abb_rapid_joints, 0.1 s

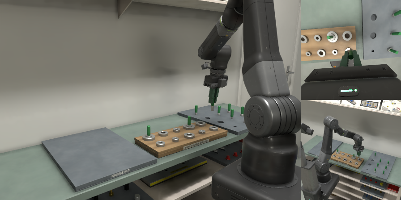R joints 27 26 97 3 49 -23, 434 -249 161, 14 -2 -99, -10 -100 1, 14. Torso joints 501. Base. Camera -213 694 420, 74 -64 -23, -65 -76 0
MoveAbsJ [26.5,26.5,97.4,3.4,48.6,-23.1], vmax, fine, tool0;
g_MoveTo 13.7;
Set_torso [501.1];
Set_base [0.0,0.0,0.0];

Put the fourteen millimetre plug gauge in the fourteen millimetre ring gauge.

MoveAbsJ [19.0,25.7,98.7,2.6,47.7,-15.2], vmax, fine, tool0;
g_MoveTo 0.1;
Set_base [0.0,-0.1,0.0];
